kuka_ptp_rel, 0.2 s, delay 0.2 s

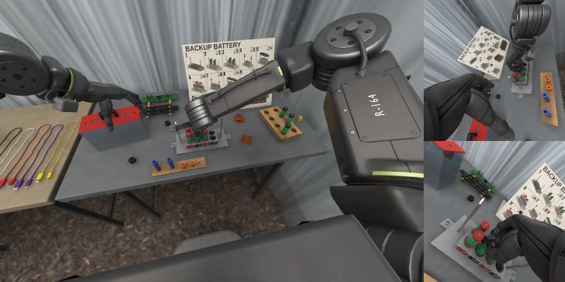R joints 110 21 -121 114 57 -65 106, 501 -26 79, 0 1 -100, 100 0 0, 14, tips 13 25 104, 20 51 105, 5 52 105, -9 36 47, -18 35 43. L joints 134 59 -122 121 103 -49 14, 462 160 227, 0 0 -100, -71 70 0, 81, tips 13 10 103, 18 -89 104, 3 -90 105, -11 -90 102, -24 -88 86. Torso joints 626. Base. Camera 127 -13 508, 59 -12 -80, -19 -98 0

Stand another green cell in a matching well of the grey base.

R: GRIP(16.1)
R: SET_thumb({thumb_x -1.0, thumb_y -12.7, thumb_z 3.9})
R: SET_index({index_x 1.0, index_y 7.2, index_z 1.8})
R: SET_middle({middle_x 0.0, middle_y 7.4, middle_z 2.6})
